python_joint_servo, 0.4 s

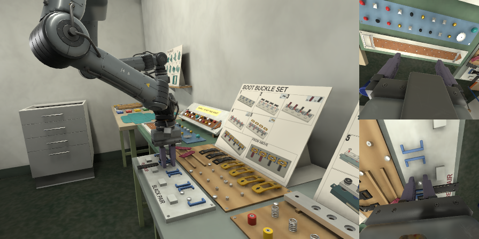R joints -20 25 -26 94 -28 -63 -31, 218 -209 826, 0 0 -100, -100 1 0, 22. L joints -13 -2 9 113 3 -100 -12, 350 303 1002, 0 0 -100, 0 -100 0, 94. Torso joints 675. Base. Camera 28 -943 1130, 31 93 -20, 94 -33 -7
right.servo_j([-0.341, 0.437, -0.450, 1.649, -0.489, -1.094, -0.541])
right.gripper.move(0.022)
left.servo_j([-0.225, -0.028, 0.158, 1.967, 0.050, -1.741, -0.209])
left.gripper.move(0.094)
torso.move(0.675)
base.move(0.000, 0.000, 0.000)

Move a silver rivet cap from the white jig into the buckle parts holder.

right.servo_j([-0.341, 0.437, -0.451, 1.647, -0.488, -1.093, -0.542])
right.gripper.move(0.000)
